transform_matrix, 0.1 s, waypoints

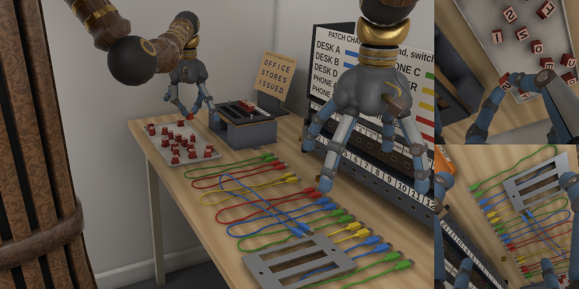R 359 -498 217, 0 0 -100, 0 100 0, 195, tips 0 -110 179, 109 0 179, 0 109 179, -109 0 179. L 536 204 88, 1 0 -100, -100 3 -1, 15, tips 0 17 179, 138 0 164, 0 -17 179, -136 0 166. Camera -273 -792 550, 62 66 -42, 73 -69 0
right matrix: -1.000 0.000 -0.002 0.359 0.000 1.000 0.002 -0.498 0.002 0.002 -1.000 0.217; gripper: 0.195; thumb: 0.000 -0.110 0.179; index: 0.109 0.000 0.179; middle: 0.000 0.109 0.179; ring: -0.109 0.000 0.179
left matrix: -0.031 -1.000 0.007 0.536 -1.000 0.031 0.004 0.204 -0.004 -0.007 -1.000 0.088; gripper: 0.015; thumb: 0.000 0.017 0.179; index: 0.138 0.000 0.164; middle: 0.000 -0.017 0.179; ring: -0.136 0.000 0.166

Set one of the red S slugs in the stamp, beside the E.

right matrix: -1.000 0.000 -0.001 0.359 0.000 1.000 0.001 -0.498 0.001 0.001 -1.000 0.216
left matrix: -0.118 -0.993 0.000 0.573 -0.993 0.118 -0.002 0.184 0.002 0.000 -1.000 0.125; gripper: 0.000; thumb: 0.000 0.015 0.177; index: 0.137 0.000 0.165; middle: 0.000 -0.014 0.178; ring: -0.141 0.000 0.162
